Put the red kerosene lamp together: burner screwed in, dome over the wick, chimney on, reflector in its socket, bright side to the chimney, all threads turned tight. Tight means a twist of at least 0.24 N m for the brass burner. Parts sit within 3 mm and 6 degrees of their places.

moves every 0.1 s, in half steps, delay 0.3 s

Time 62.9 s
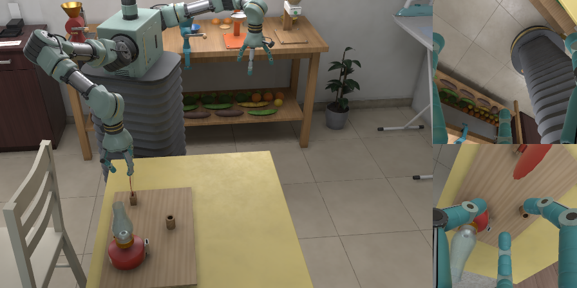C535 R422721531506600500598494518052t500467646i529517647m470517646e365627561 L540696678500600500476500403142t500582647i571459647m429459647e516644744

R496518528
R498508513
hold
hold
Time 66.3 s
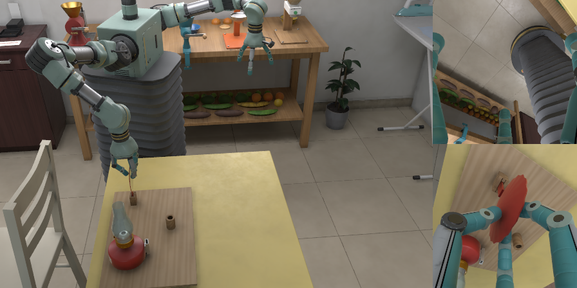C535 R421740547507600501599493509020t500489645i518510647m482511647e367633557 L540696678500600500476500403142t500582647i571459647m429459647e516644744

Rt500508497m499497498
Rt500509496i501497498m498496498
Ri500494498m499493498
R499494502i500492498
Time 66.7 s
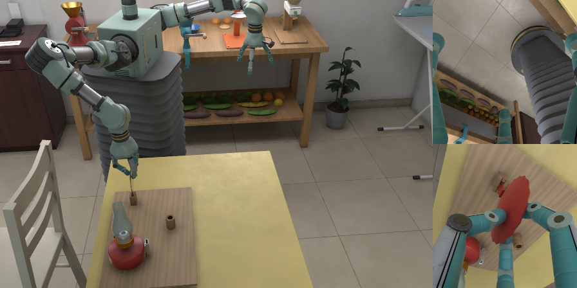C535 R421740547507600501599493509018t500493645i518512647m482513647e367633557 L540696678500600500476500403142t500582647i571459647m429459647e516644744

R499482502i498491498m501492499
R499466502499498498500
R497444505498494499500e480478518
R499426504498484501500e480468525
R500420500496460501500e486464525
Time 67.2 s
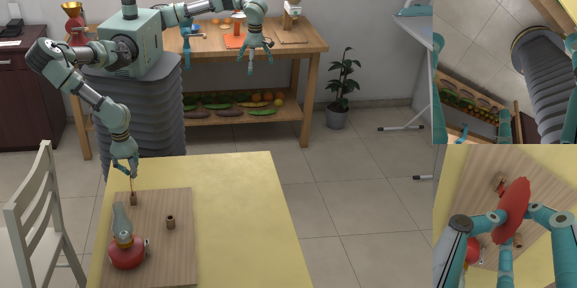C535 R421740547506600501599493509018t500494644i518512646m481513646e367633558 L540696678500600500476500403142t500582647i571459647m429459647e516644744

R502428491497434503500
R506442477495416504500
R512454463495410504500
R518466453495410504500
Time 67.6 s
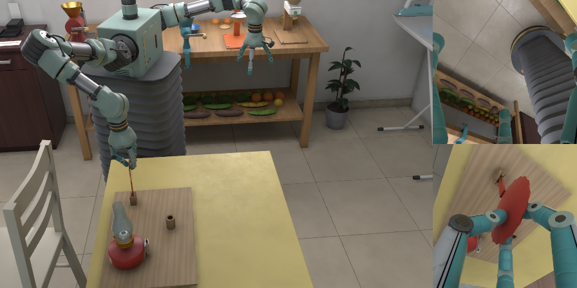C535 R421729547507600500598494519017t500494645i518512646m482512647e363627562 L540696678500600500476500403142t500582647i571459647m429459647e516644744

R520476446495410504500
R519484444497410503500
R519488442497408503500
R521490442497408503500
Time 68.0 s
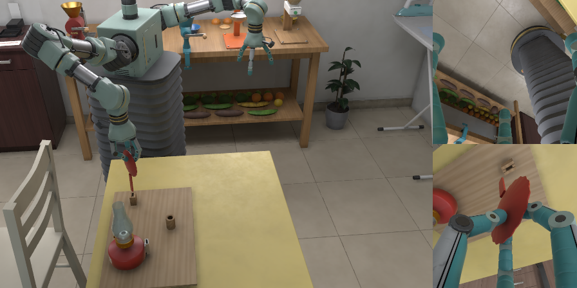C535 R424720540504600500571497571017t500494645i518512646m482512647e366624562 L540696678500600500476500403142t500582647i571459647m429459647e516644744

R521492442495408504500
R521494442497410503500
R521494444497410503500
R521496444499410502500
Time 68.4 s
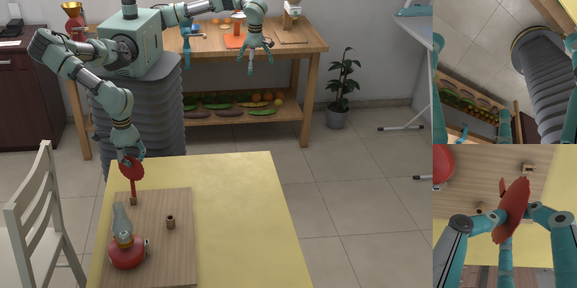C535 R427718531502600500529499596017t500494645i518512646m482512647e370627559 L540696678500600500476500403142t500582647i571459647m429459647e516644744

R519496442497408503500
R519496442499408504500
R519496442499410504500
R521494444499410504500
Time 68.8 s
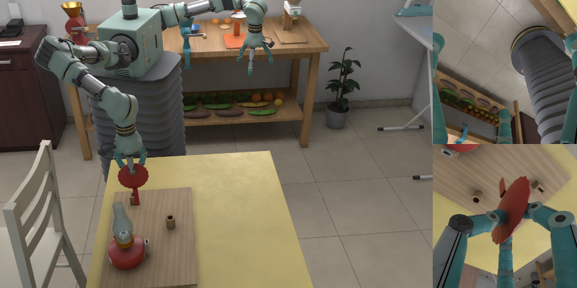C535 R431718520500600500474500596017t500494645i518512646m482512647e376631555 L540696678500600500476500403142t500582647i571459647m429459647e516644744

R519496442499410504500
R519496442501408504500
R519498442501410504500
R519500444503410503500
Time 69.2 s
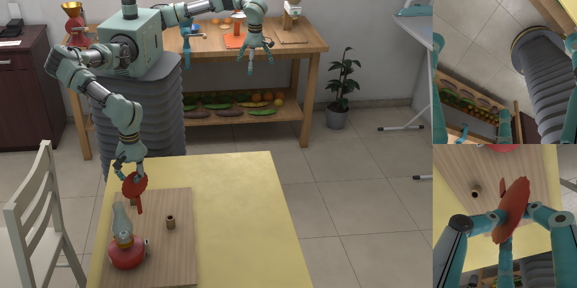C535 R435718509497600499426499568017t500494645i518512646m482512647e383636551 L540696678500600500476500403142t500582647i571459647m429459647e516644744

R519502444503412503500
R519506444503420503500
R518512449501436504500
R514522463501460502500
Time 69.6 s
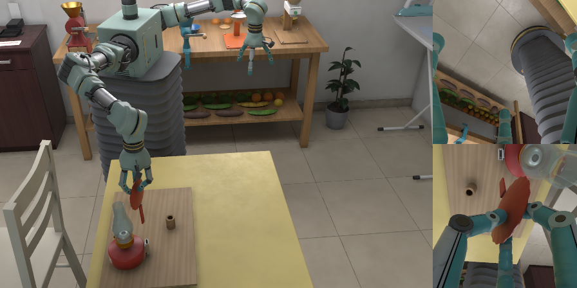C535 R439718498495600499402495518017t500494645i518512646m482512647e394641548 L540696678500600500476500403142t500582647i571459647m429459647e516644744

R508526477498480501500
R501520489
hold
hold
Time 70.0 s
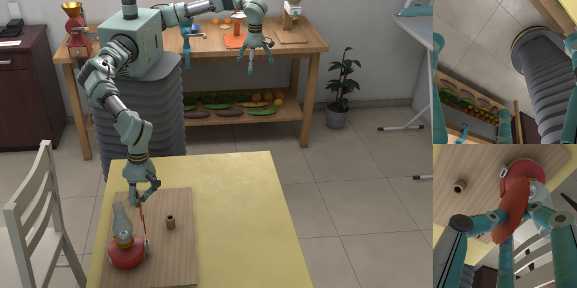C535 R443721487493600499403493476017t500494645i518512646m482512647e410647547 L540696678500600500476500403142t500582647i571459647m429459647e516644744

hold
hold
hold
hold
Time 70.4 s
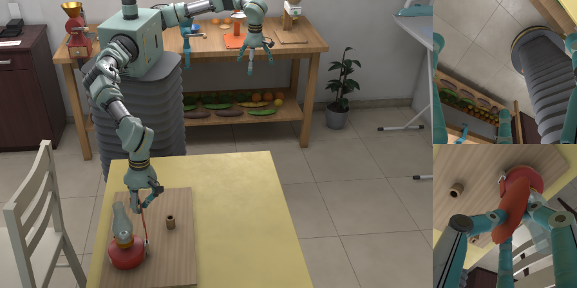C535 R443723486494600498404493475017t500494645i518512646m482512647e410649546 L539695678500600500475500403142t500582647i571459647m429459647e516644744

R496496507
hold
R496494507
hold
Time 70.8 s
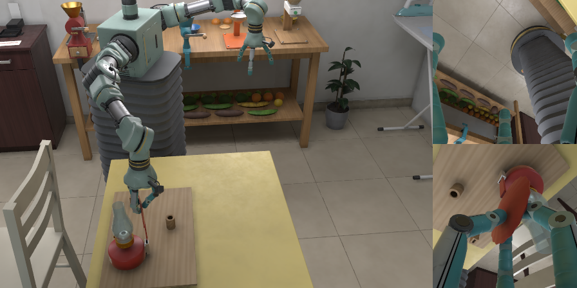C535 R444723486494600498404493475017t500494645i518512646m482512647e410648546 L540696678500600500476500403142t500582647i571459647m429459647e516644744

hold
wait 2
R495500506
R495504506500502500500
R495508506
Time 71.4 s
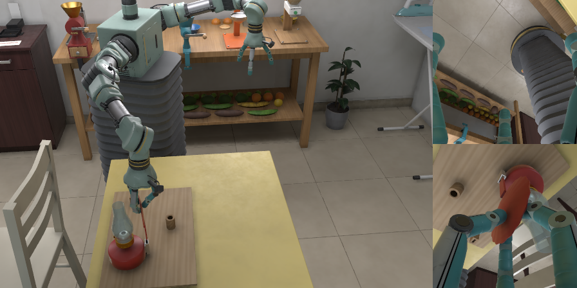C535 R443723486493600498404493475017t500494645i518512646m482512647e410648546 L540696678500600500476500403142t500582647i571459647m429459647e516644744

R495508506502502499500
R495508506
R497510505
R498510507
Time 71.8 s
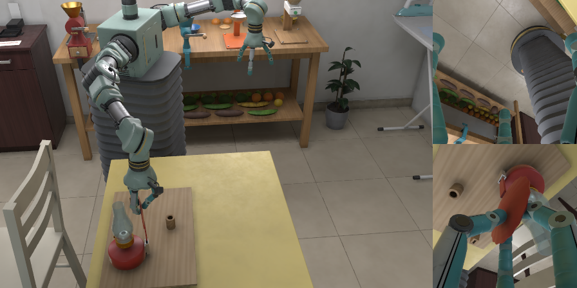C535 R443725486493600498403493475017t500494645i518512646m482512647e410649546 L540696678500600500476500403142t500582647i571459647m429459647e516644744

R498510507
R497508505
R497508505
R497508505
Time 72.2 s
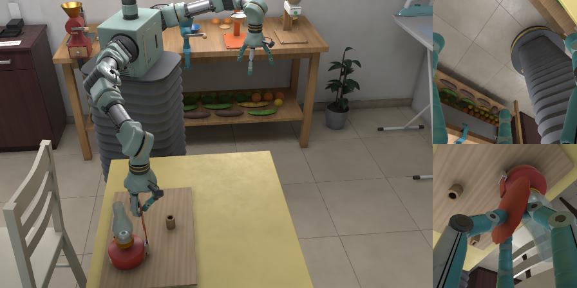C535 R443728486494600499403493475017t500494645i518512646m482512647e411651546 L540696678500600500476500403142t500582647i571459647m429459647e516644744

R497508505
R497508505
R497508505
R497508505
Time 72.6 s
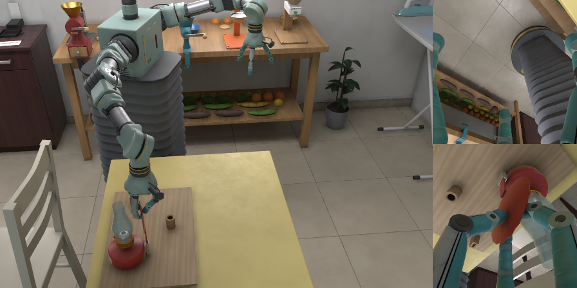C535 R443730486493600499403493475017t500494645i518512646m482512647e411652546 L540696678500600500476500403142t500582647i571459647m429459647e516644744

R497508505
R495508506
R495508506
R498508507
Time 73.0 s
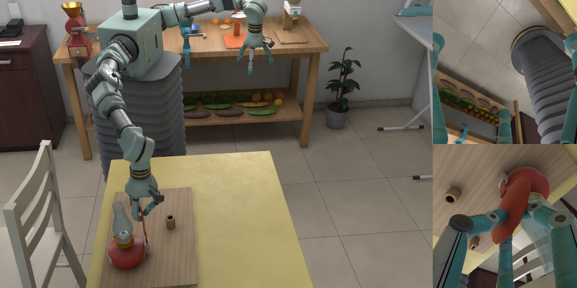C535 R443732486494600499403494475017t500494645i518512646m482512647e412653546 L540696678500600500476500403142t500582647i571459647m429459647e516644744

R498508507
R497508505
R497508505
R497508505
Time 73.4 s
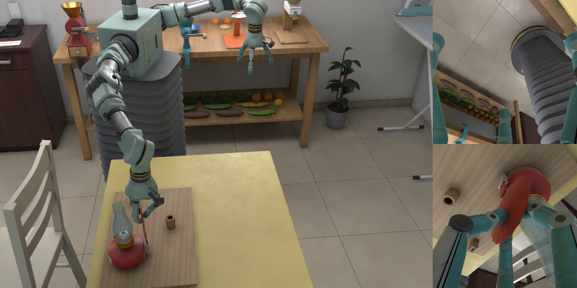C535 R443734486494600499403493476017t500494645i518512646m482512647e412654546 L540696678500600500476500403142t500582647i571459647m429459647e516644744

R497508505
R497508505
R497506505
R498504507
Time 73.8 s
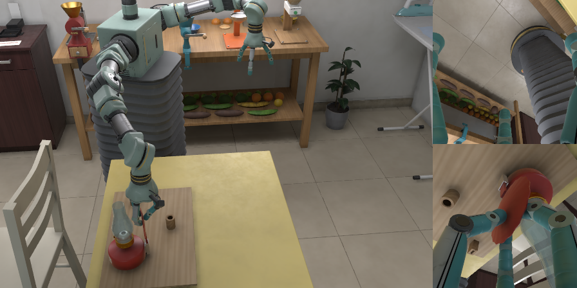C535 R443737486494600499403493475017t500494645i518512646m482512647e413656545 L540696678500600500476500403142t500582647i571459647m429459647e516644744

R495496506
hold
hold
R497496505
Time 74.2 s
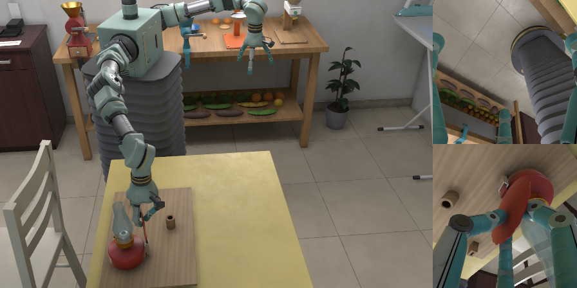C535 R443738486494600498403494475017t500494645i518512646m482512646e413656545 L540695678500600500476500403142t500582647i571459647m429459647e516644744

hold
hold
Rt500505498i500499500m500499500
R495494506t500501500i500499500m500499500
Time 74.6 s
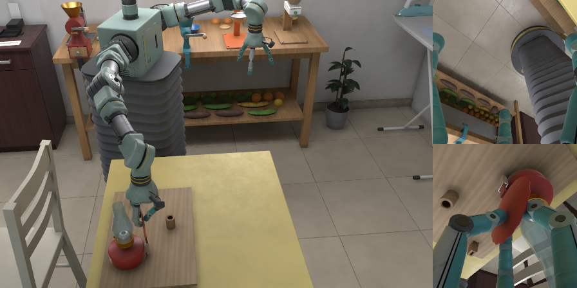C535 R443738486494600499403494475017t500494645i518512646m482512647e413656545 L540696678500600500476500403142t500582647i571459647m429459647e516644744

R495492504t500499500i501500500m499501500
R493490504t500497500i503500500m497500500
R492480502t500496500i504501500m496501500
R491468505t500489500i507503500m493503500
R493444504t500479501i511506500m489505500
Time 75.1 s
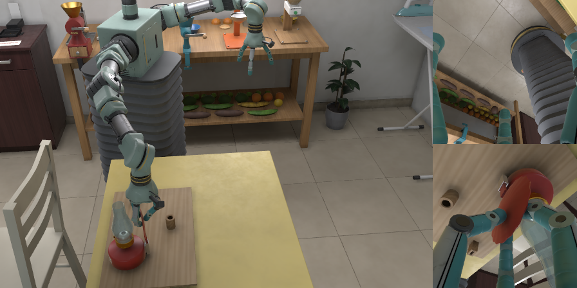C535 R443737486494600499403493475020t500492645i519513647m481513647e412656545 L540696678500600500476500403142t500582647i571459647m429459647e516644744

R495424506i508504500m492503500
R498400507i503501500m497500500
R497386511i498498500m502498500
R493386525
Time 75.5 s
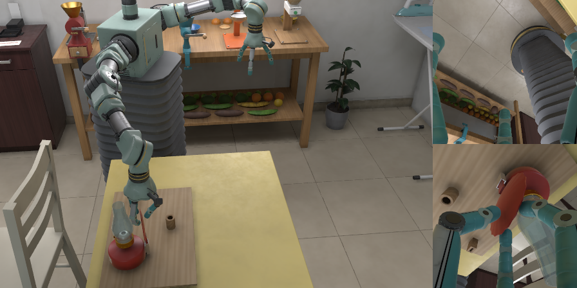C535 R442731486494600499403494476042t500477646i527517647m473517647e410651546 L540696678500600500476500403142t500582647i571459647m429459647e516644744

R490396543t500499500
R485418565
R481442578
R481464578
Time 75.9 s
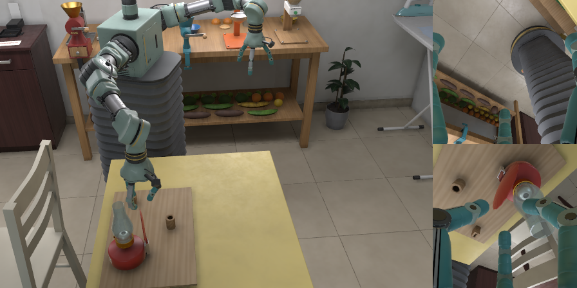C535 R442713488494600498403494475046t500470646i527516647m473516647e405640548 L540696678500600500476500403142t500582647i571459647m429459647e516644744

R485478565
R491486540
R495492520e494500500
hold
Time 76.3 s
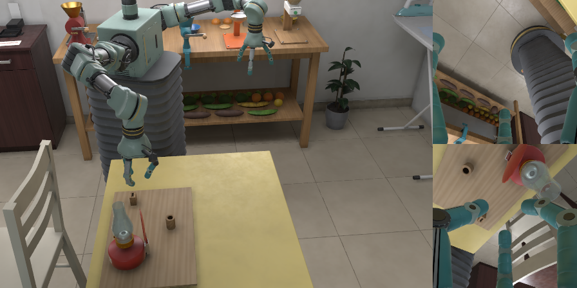C535 R439704499494600498403494476046t500469646i527516647m473515647e394633551 L540695678500600500476500403142t500582647i571459647m429459647e516644744

hold
hold
hold
hold
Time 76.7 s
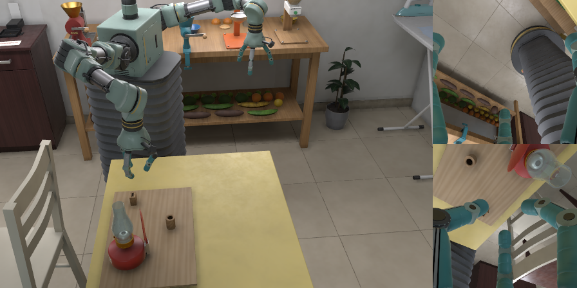C535 R439702503494600499403493476046t500469646i527515647m473515647e390631552 L540696678500600500476500403142t500582647i571459647m429459647e516644744

hold
hold
hold
hold
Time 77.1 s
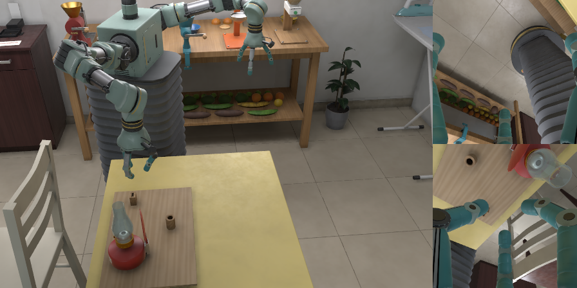C535 R438702503494600499403494476046t500469646i527515647m473515647e390631552 L540696678500600500476500403142t500582647i571459647m429459647e516644744

hold
hold
hold
hold
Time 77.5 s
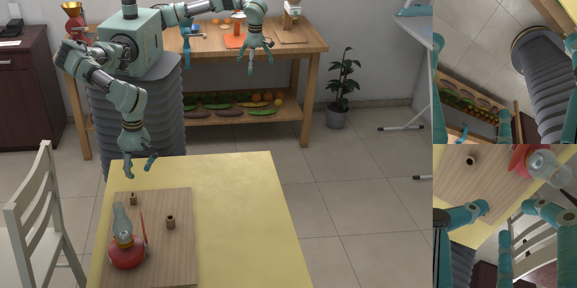C535 R438702503494600499403493476046t500469646i527515647m473515647e390631552 L540696678500600500476500403142t500582647i571459647m429459647e516644744

hold
hold
hold
hold
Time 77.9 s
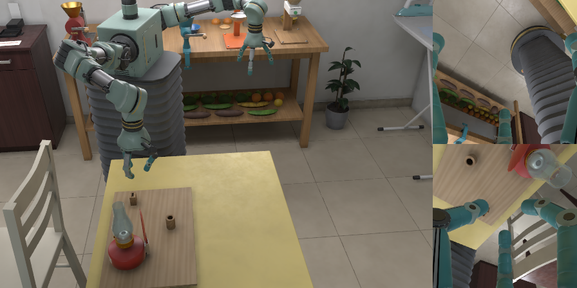C535 R438702503494600499403493476046t500469646i527515647m473515647e390631552 L540696678500600500476500403142t500582647i571459647m429459647e516644744

done
